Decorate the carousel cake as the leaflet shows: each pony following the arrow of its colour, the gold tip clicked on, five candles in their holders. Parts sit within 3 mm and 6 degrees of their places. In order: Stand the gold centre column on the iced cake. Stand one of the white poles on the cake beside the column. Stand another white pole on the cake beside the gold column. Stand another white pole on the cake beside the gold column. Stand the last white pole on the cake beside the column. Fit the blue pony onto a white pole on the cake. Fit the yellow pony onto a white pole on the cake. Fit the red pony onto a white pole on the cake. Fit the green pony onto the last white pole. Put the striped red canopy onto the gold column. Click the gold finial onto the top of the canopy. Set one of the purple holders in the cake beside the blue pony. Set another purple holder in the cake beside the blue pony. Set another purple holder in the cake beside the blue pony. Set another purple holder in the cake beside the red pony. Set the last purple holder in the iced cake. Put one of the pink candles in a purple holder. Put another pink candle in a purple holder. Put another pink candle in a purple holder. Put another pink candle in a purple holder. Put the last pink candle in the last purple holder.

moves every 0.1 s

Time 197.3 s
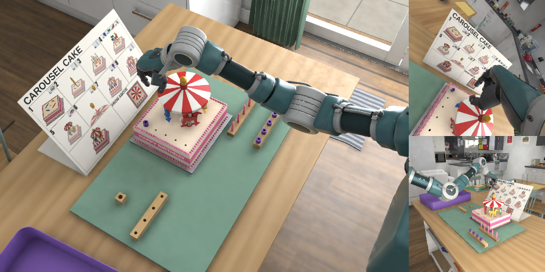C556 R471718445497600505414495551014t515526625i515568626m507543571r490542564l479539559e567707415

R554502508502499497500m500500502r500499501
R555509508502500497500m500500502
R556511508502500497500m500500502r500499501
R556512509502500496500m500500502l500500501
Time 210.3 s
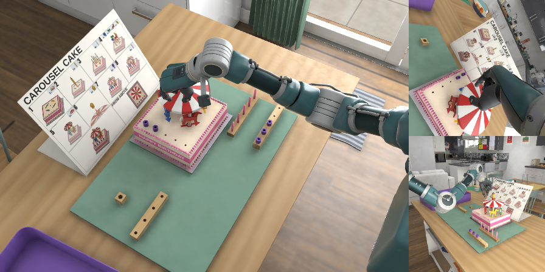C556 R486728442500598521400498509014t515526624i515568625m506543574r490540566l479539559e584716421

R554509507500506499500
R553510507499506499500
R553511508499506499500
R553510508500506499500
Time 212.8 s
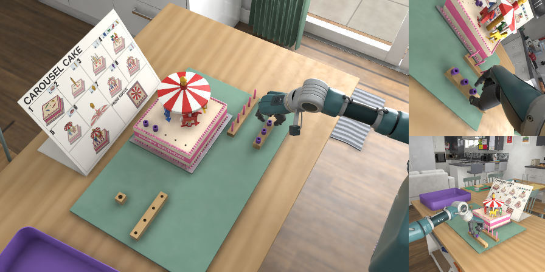C556 R552770454507598519406500534014t515526624i515568625m507543574r490540566l479539559e649728409

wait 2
Rt500502500i500499500
Rt500505500i500497500
hold
Rt500504500i500497500
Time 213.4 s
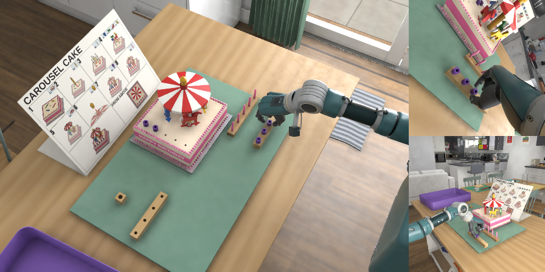C556 R552771454507598519406500534009t515530624i515566625m507543574r490540566l479539559e649729409

Rt500504500i500497500
Rt500504500i500497500
Rt500504500i500496500
Rt500499500i500496500
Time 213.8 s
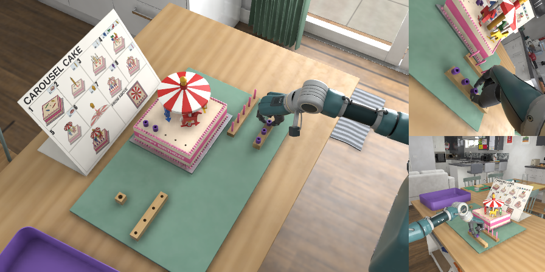C556 R552771454507598519406500534004t515533625i515562625m507543574r490540566l479539559e649729409

hold
Rt500503499i500499499
Rt501510498i501496499m500500499r500501498l500500499
Rt501514496i501492497m500500497r500500497l500500497
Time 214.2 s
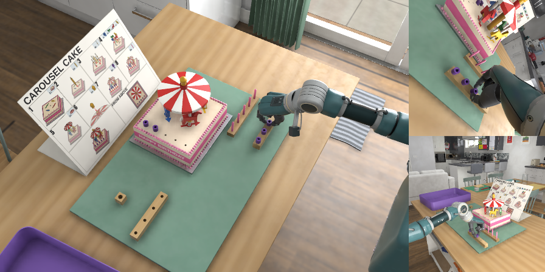C556 R552771454507598519406500534003t515534624i516561625m507543574r490540566l479539559e649729409

Ri502490497l501500497
Rm500500497r500500497
Rm500500497r500500497l501501498
Rm500500497l500500498
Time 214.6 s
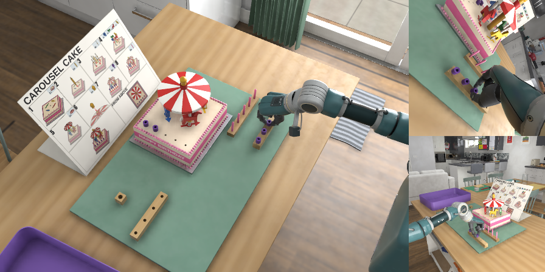C556 R553771454507598519406500535001t516535624i516561625m507543570r490540562l479540556e649729409

Rm500500497r500500497l500500498
Rm500500497l500500498
hold
Rm500500497r500501498l500501498
R500500499
hold
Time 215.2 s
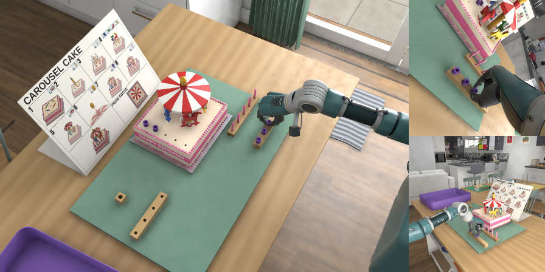C556 R553771454507598519406500535002t516535624i516560625m507544565r491540558l479540552e649729409

Ri501490497m500501498r499501499l500501499
hold
hold
R500485499r500501499
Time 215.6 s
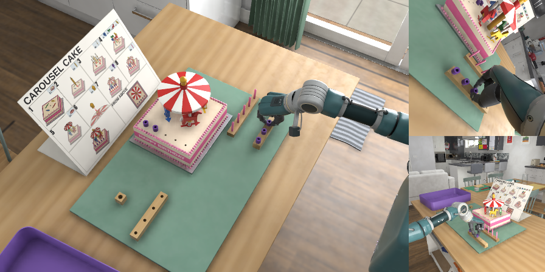C556 R553771454507598519406500534002t516535624i516560625m507545563r490541557l478541551e649729409

R499470499
R495455499500499500500
R490448497500497500500
R479447495500495500500e479490522
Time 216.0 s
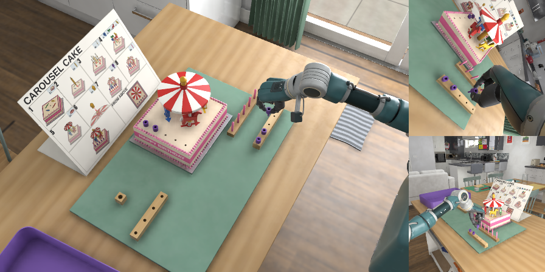C556 R550752453506598520405500532002t516536624i516561625m507545563r490542556l478541551e648725415

R469452492500493500500e468493523
R460461489500490500500e459494522
R454468487500488500500e454495519
R450475486500487500500
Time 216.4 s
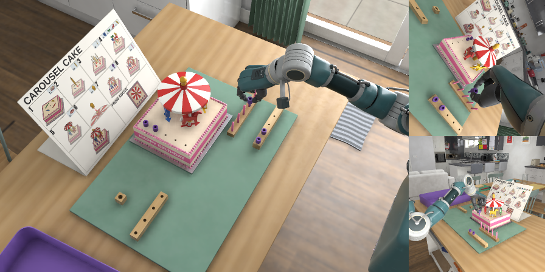C556 R532737449504598521402500518002t516536624i516561625m507545563r490542556l478541551e631722423

R447480486500487500500
R447482486500486500500
R447482485500486500500
R447483485501486501500
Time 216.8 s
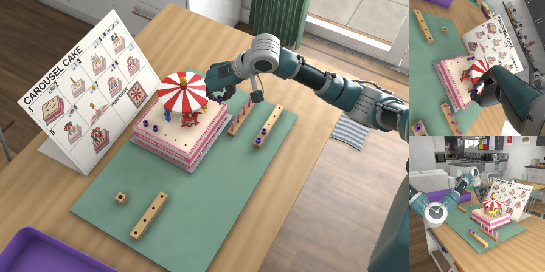C556 R510729443501598521400501498002t516536624i516561625m507545563r490542556l478541551e609719427

R446483485501486501500
R446485486500486501500
R447488486500486501500
R451499487500487501500
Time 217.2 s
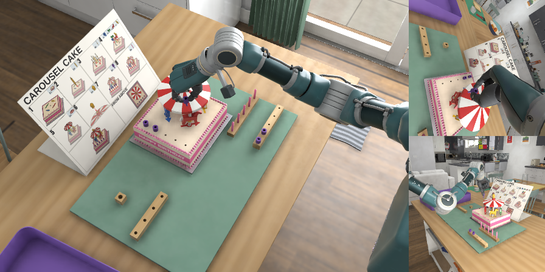C556 R488724438496598521403501478002t516536624i516561625m507545563r490542556l478541551e588713425

R457511488500489501500
R467528490500492501500
R477540492501494501500
R488547495501496500500
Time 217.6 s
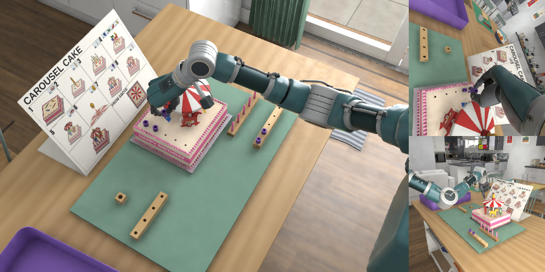C556 R474736434493598521406501467002t516536624i516561625m507545563r490542556l478541551e577711420

R496546498
R500538499
R502527499500500501500
R502513498
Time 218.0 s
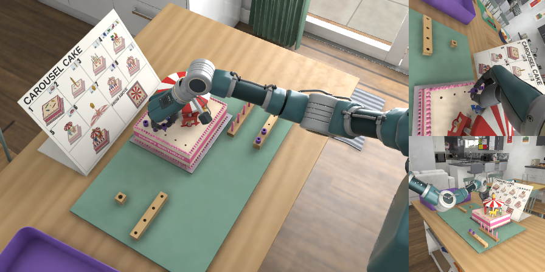C556 R474750434493598521406500466002t516536624i516561625m507545563r490542556l478541551e578715417

R501504498
hold
hold
R501500499500500501500
R501500499499500503500
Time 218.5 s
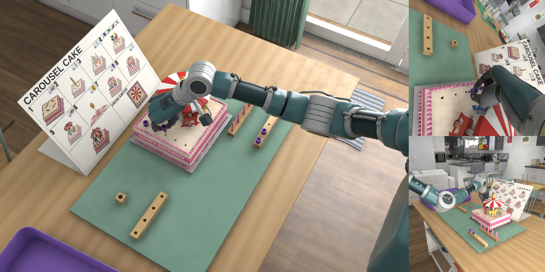C556 R474751434492598521406499466002t516536624i516561625m507545563r490542556l478541551e578716416

R502501499498500504500
R502500499498500504500
R502502499498500503500
R501504498499500502500
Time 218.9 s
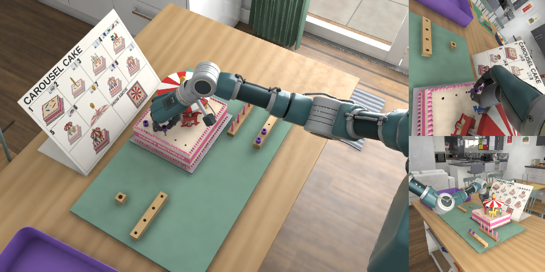C556 R474752434487598518406493466002t516536624i516561625m507545563r490542556l478541551e580718416

R500505498
R500503498
R500501499
R501501499
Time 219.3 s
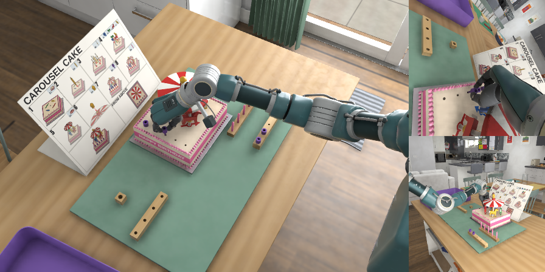C556 R474753434487598518406493466002t516536624i516561625m507545563r490542556l478541551e581718416

R501501499
R500501498
R500501498
R500502498t500509497m500501500r500501499
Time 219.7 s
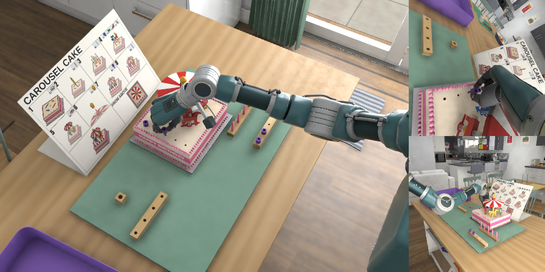C556 R474754434486598518406493466002t516536624i516561625m507545563r490542556l478541551e581719416

R501503499
R501503499
R501502498
R501503498
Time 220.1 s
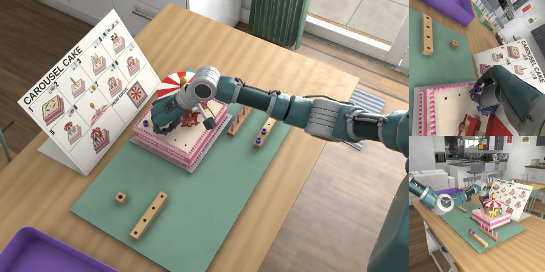C556 R474755434486598518406493466002t516535624i516561625m507545563r490543556l478541551e581719415

R500505498
R500506499
R500504499
R501502498
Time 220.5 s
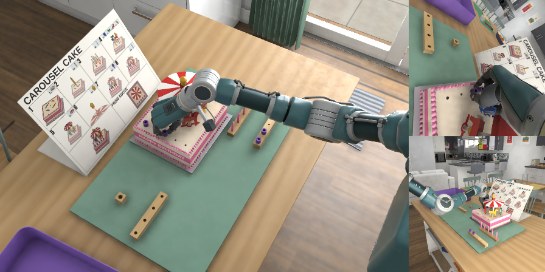C556 R474757434487598517406493466003t516535624i516561625m507545563r490543556l478541551e581719415

R501502498
R500502499
R500501499
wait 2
Rt501509498
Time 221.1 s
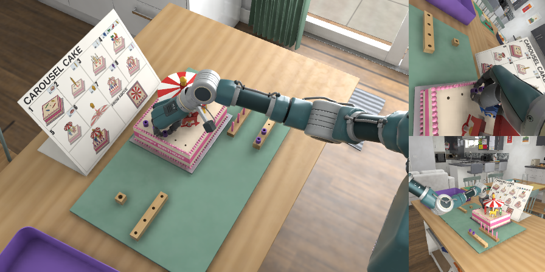C556 R474758434486598518406493466003t515535624i516560625m507545563r490543556l478541551e581719415

Rt501504499i501495499
Rt500499500i500501500
hold
Rt500498500i500502500
Rt500498500i500502500
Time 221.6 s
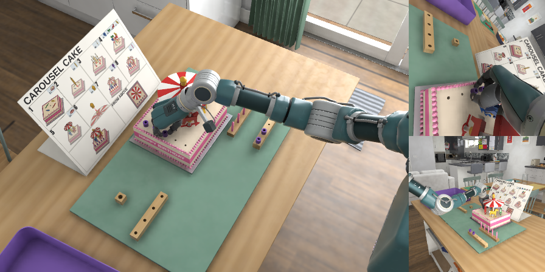C556 R474758434487598518406493466005t515534624i516562625m507545563r490543556l478541551e581719415

Rt500497500i500503500
Rt500497500i500501500
Rt500497500
R500492498t500497500
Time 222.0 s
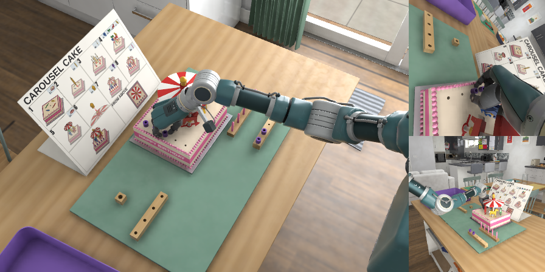C556 R474758434487598518406493466008t515532624i516564625m507545563r490543556l478541551e581720415

R500479498
R500463499t500498500m500500502r500498502l500499502
R501453499i499501500m500498507r500498506l500499503
R505449500500501500500m500499504r500500505l501497504
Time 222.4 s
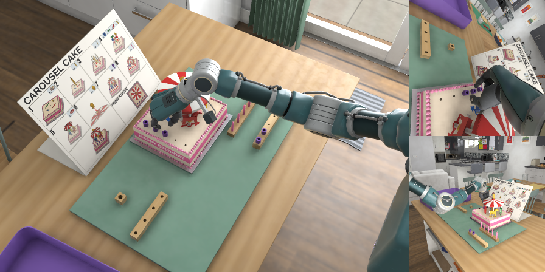C556 R474746434486597518406493466011t515529624i516564625m507545565r490541558l478541553e580717417

R510450500500503500500m499499506r500499503l501499505
R519459502500504499500m499501504r500500502
R528471502500506499500r500500502l500500503
R537487504500508499500m500500502r500500502
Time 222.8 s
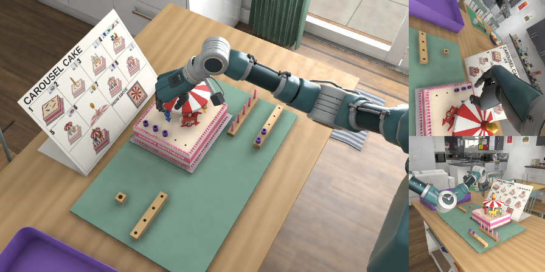C556 R481729435488598519404494471011t515529624i515565625m506544571r490541562l479539558e584714422

R544500505500509499500m500500502r500500502l500500502
R549510505500509498500t500500501r500500502
R550516505500510498500m500500502r500500502
R549520505500510498500e546515498
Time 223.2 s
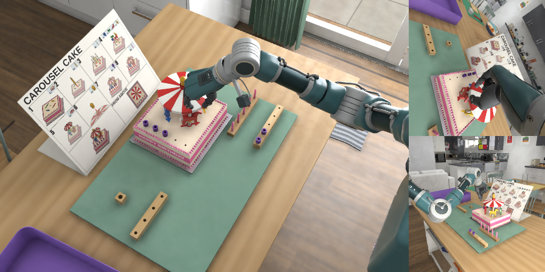C556 R501732438492598520401495484011t515528625i515565625m506544573r490541565l478539559e602719425

R548521506500510498500r500499501
R548521506500510498500
R549520506500510498500
R549521505500509498500
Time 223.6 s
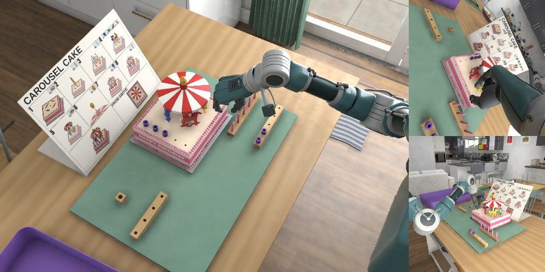C556 R521741442497598521400497499011t515529625i515565625m506544574r490540566l478539560e622724423

R548523505500509498500
R545527505500509498500
R543530505500509498500e542502483
R535533504500507499500
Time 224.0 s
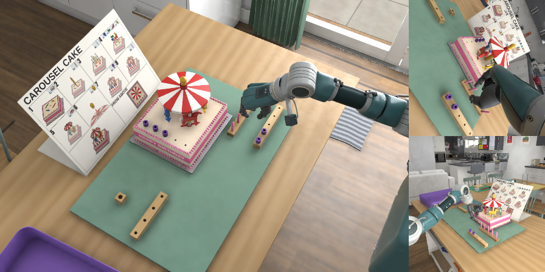C556 R540752445502598520401499512011t515529625i515565625m506544574r490540566l478539560e641724418

R526534502500505499500
R516531501501503499500
R508524500
R503515499
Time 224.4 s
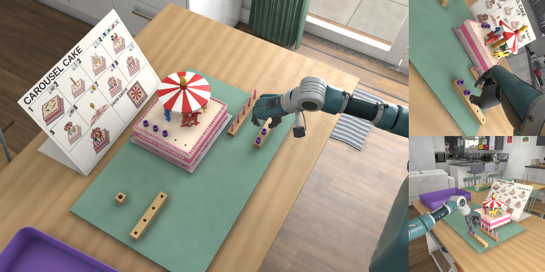C556 R548764446503598521401500517011t515529625i515565625m506544574r490540566l478539560e649726413

hold
hold
R500499498500501500500
hold
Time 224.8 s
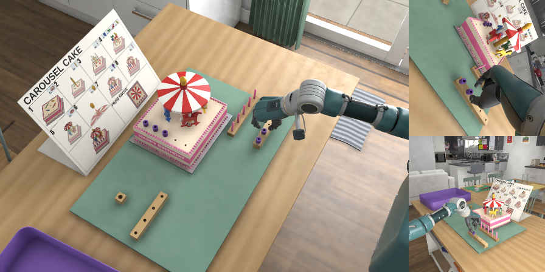C556 R548766446504598521402500517011t515529625i515565625m506544574r490540566l478539560e649726412

R500499499500500500500
hold
hold
Rt500498500i500502500
R500500498
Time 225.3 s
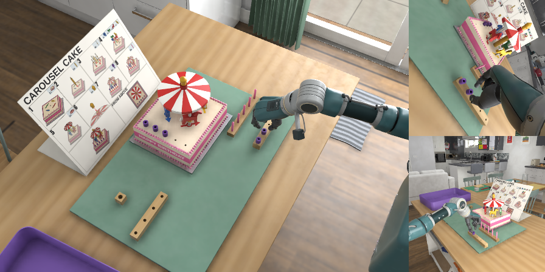C556 R548766446504598520402500517011t515528625i515566625m506544574r490540566l478539560e649726412

R500504498
R500509498
R501511499
R501510499
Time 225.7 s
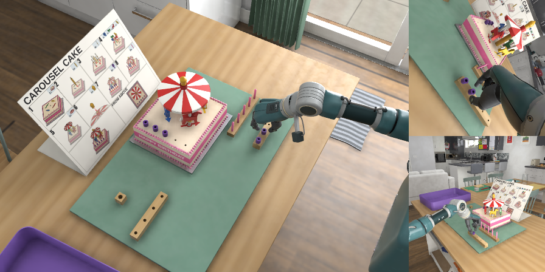C556 R548769446504598520402500518014t515527625i515567625m506544574r490540566l478539560e649727411

R500506499
hold
R500500498
hold
hold
